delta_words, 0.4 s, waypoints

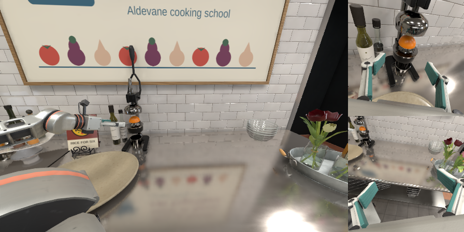R 404 65 -54, -12 44 89, 92 -28 26, 144. L -335 248 617, 37 37 85, 92 0 -39, 103. Camera 482, 0 32 95, 100 0 0

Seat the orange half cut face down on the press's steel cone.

done
